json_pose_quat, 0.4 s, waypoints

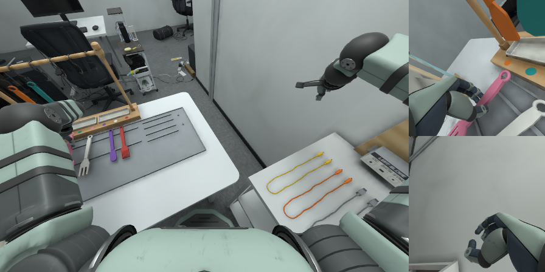R 562 -445 272, 2 -32 -95, 87 -46 17, 7, tips 15 25 90, 15 53 92, 6 36 62, -8 34 56. L 453 635 67, 0 4 -100, 39 -92 -4, 11, tips 13 -27 105, 20 -51 105, 5 -52 105, -8 -35 48. Base. Head 0 55. Camera 127 1 618, 57 0 -82, 0 -100 0
{"right": {"position": [0.562, -0.445, 0.272], "rotation": [0.145, 0.850, 0.501, -0.072], "gripper": 0.007, "thumb": [0.015, 0.025, 0.090], "index": [0.015, 0.053, 0.092], "middle": [0.006, 0.036, 0.062], "ring": [-0.008, 0.034, 0.056]}, "left": {"position": [0.453, 0.635, 0.067], "rotation": [0.020, -0.980, -0.197, -0.002], "gripper": 0.011, "thumb": [0.013, -0.027, 0.105], "index": [0.020, -0.051, 0.105], "middle": [0.005, -0.052, 0.105], "ring": [-0.008, -0.035, 0.048]}, "base": [0.000, 0.000, 0.000], "head": [0.002, 0.960]}

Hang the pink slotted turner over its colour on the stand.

{"right": {"position": [0.562, -0.446, 0.272], "rotation": [0.144, 0.850, 0.501, -0.071], "index": [0.015, 0.054, 0.091], "middle": [0.006, 0.037, 0.061], "ring": [-0.008, 0.034, 0.055]}, "left": {"position": [0.468, 0.621, 0.135], "rotation": [0.041, -0.971, -0.201, -0.125], "gripper": 0.000, "thumb": [0.014, -0.036, 0.102], "index": [0.019, -0.046, 0.104], "middle": [0.005, -0.047, 0.103]}}
